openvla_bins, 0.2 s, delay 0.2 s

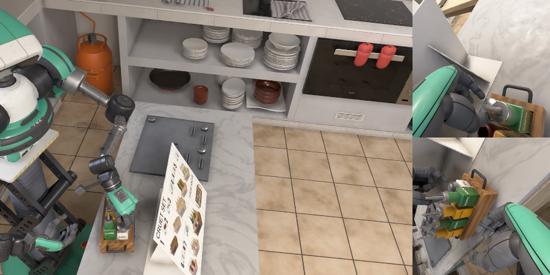R -455 281 1285, 30 -55 78, 56 76 33, 30, tips 15 24 125, 21 70 125, 4 69 125, -12 70 122, -28 72 109. L -281 289 1314, -9 75 65, -76 -48 44, 10, tips 15 -29 124, 15 -65 125, 7 -44 74, -10 -40 65, -21 -39 59. Base. Camera 1232, 9 -75 -66

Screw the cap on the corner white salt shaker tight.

128 128 128 128 128 128 80 128 128 128 128 128 128 128 128 128 128 128 128 128 128 128 127 129 128 122 186 180 30 128 130 129 128 127 129 129 128 129 128 128 128 128 128 128 128 128 128
